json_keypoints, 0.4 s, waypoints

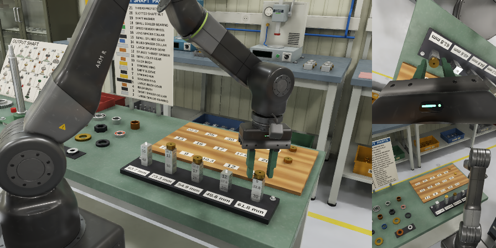R 417 -340 81, 0 0 -100, -55 84 0, 39. Base. Camera -263 -513 468, 81 45 -37, 50 -87 2
{"arm": {"points": [417.8, -340.9, 200.6, 433.6, -364.9, 80.5, 401.4, -316.0, 80.7]}, "base": [0.0, 0.0, 0.000]}

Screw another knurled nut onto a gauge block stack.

{"arm": {"points": [433.7, -341.6, 222.8, 452.6, -363.5, 102.7, 414.0, -319.5, 102.9]}}
